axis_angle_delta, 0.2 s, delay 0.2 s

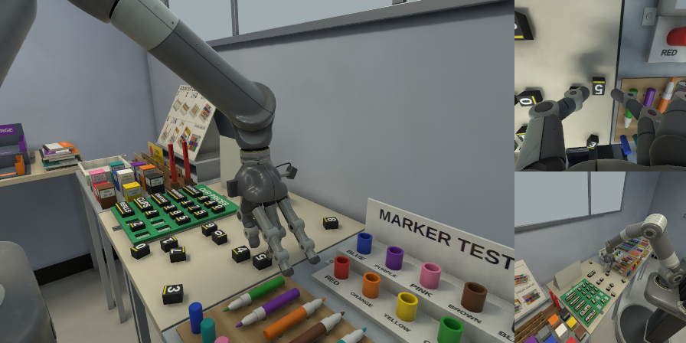R 539 -22 903, -2 -8 -100, -17 -98 8, 37, tips 0 -31 176, 30 125 157, 0 29 178, -30 124 157. Base. Camera 152 -437 1253, 64 70 -32, 73 -68 -3

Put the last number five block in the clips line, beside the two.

position: 0.0 0.1 -2.1; gripper: 2.4; thumb: 0.0 0.7 0.0; index: 0.0 0.0 0.0; middle: 0.0 -0.7 0.0
base: 0.0 0.0 0.0
